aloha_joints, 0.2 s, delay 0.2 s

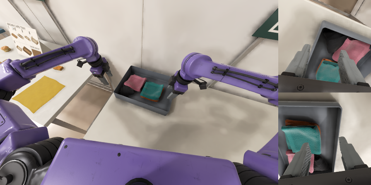R joints 110 53 79 123 -49 -95 11, 420 -130 1050, 7 14 -99, -100 7 -6, 56. L joints 113 65 74 113 -45 -99 -17, 472 242 1050, 5 -15 -99, 100 -6 6, 56. Torso joints 782. Base. Head 7 57. Camera 120 8 1485, 54 7 -84, 12 -99 0
[1.967, 1.128, 1.289, 1.966, -0.790, -1.731, -0.296, 0.60, 1.924, 0.928, 1.383, 2.154, -0.863, -1.651, 0.195, 0.59, 0.782, 0.000, 0.000, 0.000, 0.121, 0.999]

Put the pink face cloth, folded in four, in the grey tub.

[2.049, 1.223, 1.267, 2.038, -0.693, -1.845, -0.210, 0.59, 2.013, 1.176, 1.362, 2.278, -0.709, -1.787, 0.096, 0.59, 0.782, 0.000, 0.000, 0.000, 0.120, 0.999]
